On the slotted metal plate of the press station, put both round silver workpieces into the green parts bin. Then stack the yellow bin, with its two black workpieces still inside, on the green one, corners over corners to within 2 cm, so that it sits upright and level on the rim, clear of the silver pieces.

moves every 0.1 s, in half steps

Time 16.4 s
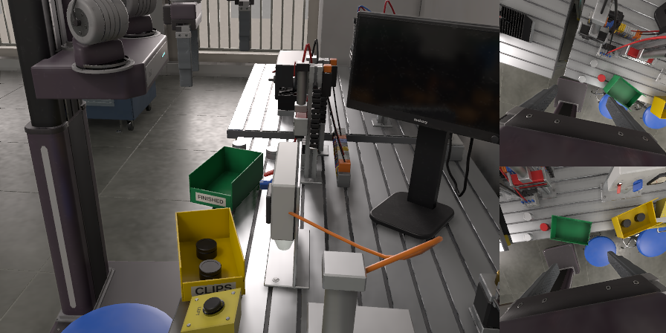C525 R470571510500600500499500400110e423477546 L498568579500600500499500400110e449491619

R499498501500500500497 L497498503
R506506511 L498498514
R515516525500502500491 L499500534
R529530543500504500500 L500500559
R542542557499506501494 L501498582
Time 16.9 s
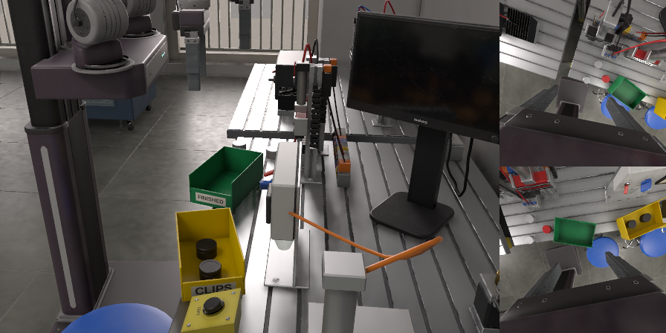C525 R474576516499600500497500400095e425477545 L498568587500600500499500400110e447489623

R550552567500506503500 L500498598
R554556571501506501493 L501498603
R556558570501506499500 L501498603
R556558570500506500494 L499498605
R554556571500506500500 L498498598
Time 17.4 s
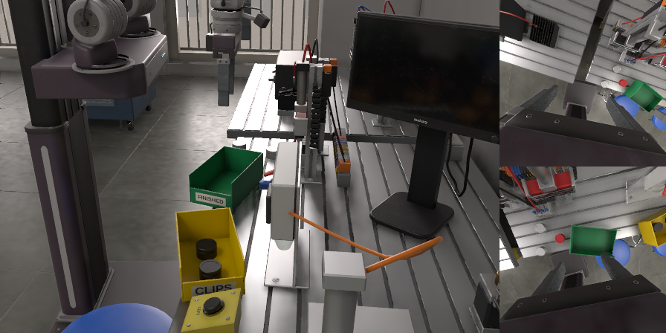C525 R489591534496600499491499400082e441482546 L498568614500600499499499400110e442482635

R556556572501506499494 L498498585
R556558572503508500500 L500500565
R556558570503508500494 L499500545
R556558570501506499500 L498498526
R556560570501506499494 L498498511
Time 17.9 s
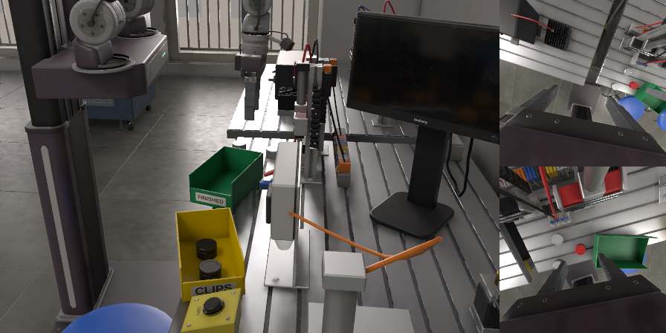C525 R503607552495600500485499401064e459493552 L499568627500600500499500400110e439481641

R553564567501506501500 L497498503
R548568563501506501500
R542568555501504499500
R536564544
R526552531
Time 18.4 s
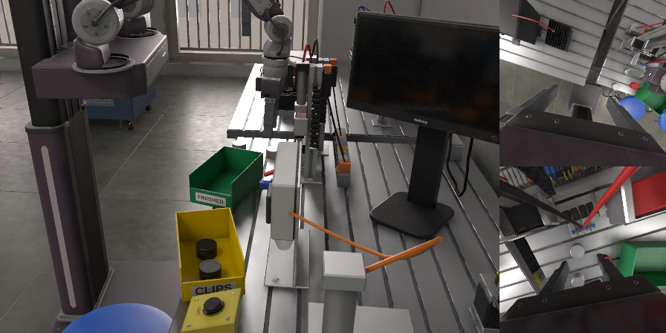C525 R515624567494600500482499402064e473509560 L499568627500600500499500400110e439481641

R515538519
R508522510
hold
R500500500
hold
hold
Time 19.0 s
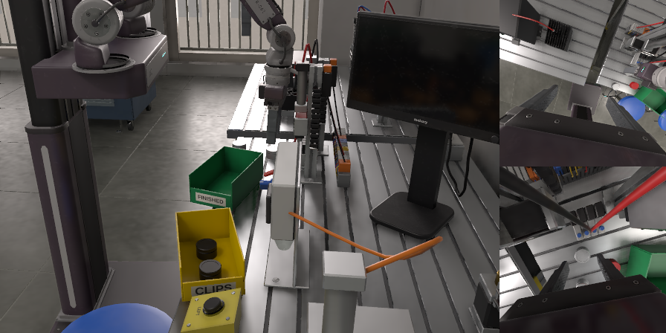C525 R516628568495600501482500402064e476514562 L499568627500600500499500400110e439481641

hold
hold
L497498500
R497496500
hold
L497498500
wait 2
R499518499
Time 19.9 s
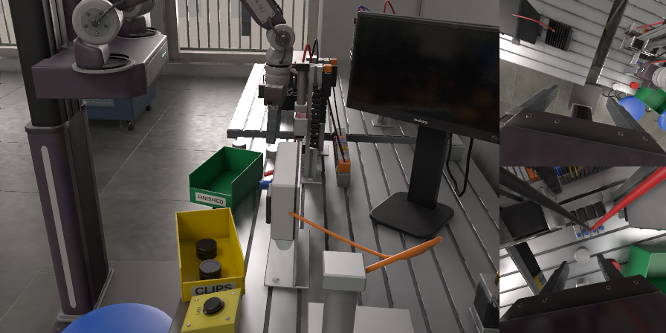C525 R516628568495600501482500402064e476514562 L498568627500600500499500400110e439480641

R499536499
R500546500
R500544500
R497536500
R497526500
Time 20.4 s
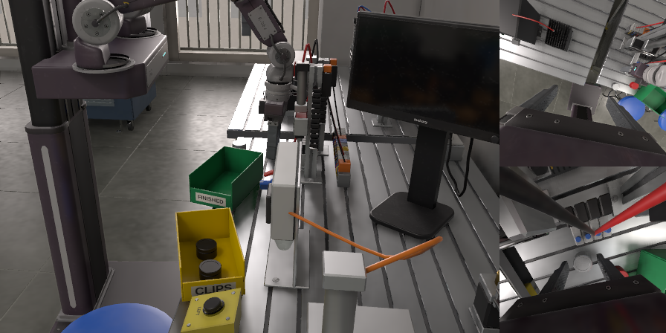C525 R516640568495600501482500402064e479522562 L499568627500600500499500400110e439480641

R497514500
hold
hold
R499500499500500500460
R499500499500500500460
R499498501500500500460
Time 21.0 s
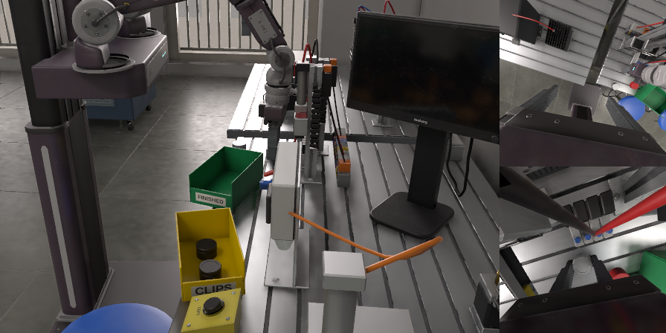C525 R516641568495600501482500402040e480524562 L498568627500600500499500400110e439480641

R499498501500500500460
R497494500
R499480499
R497460497
R494440489
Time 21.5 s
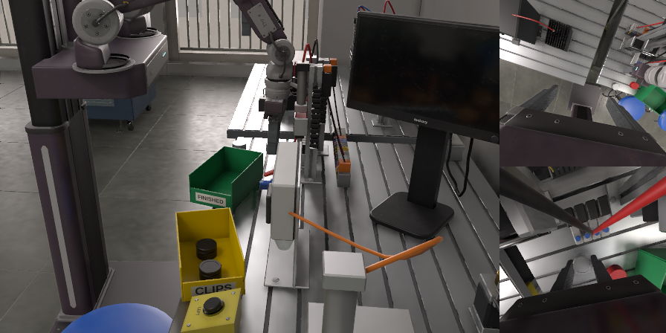C525 R516636568495600501482500402039e479520562 L499568627500600500499500400110e439480641

R488426481
R485428472
R483440468
R486458474
R489472482
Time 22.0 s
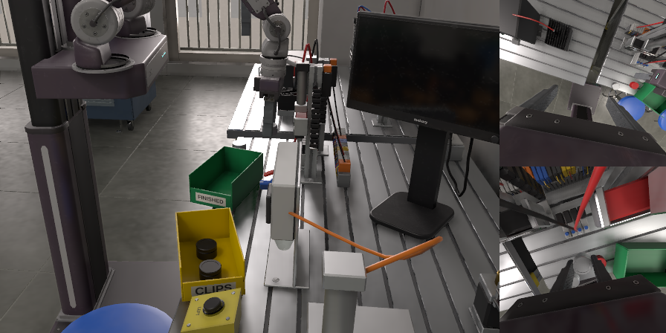C525 R513621561495600501482500402039e472507558 L498568627500600500499500400110e439481641

R494486492
hold
hold
hold
R489498479500502500500
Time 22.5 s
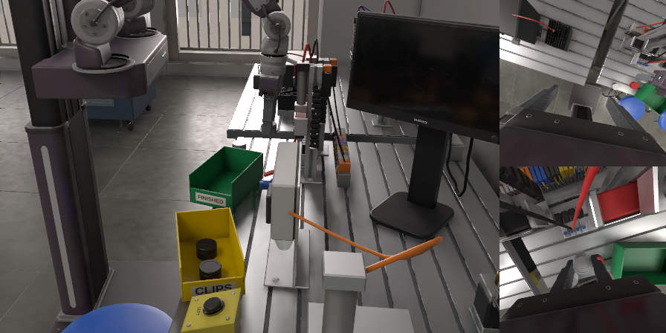C525 R513620560494600501482500402039e472506557 L498568627500600500499500400110e439481641

R478496459500506500500
R467494435501508499500
R459494417500508500500
R456494406499510501500
R453494403497510500500
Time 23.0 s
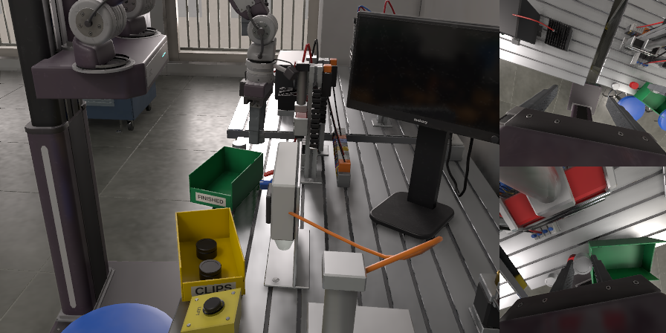C525 R504619540495600502474501403039e468502546 L498568627500600500499500400110e439480641

R451494402497510500500
R451496402499510501500
R454508404499510501500
R458522413497510500500
R469548436497508500500
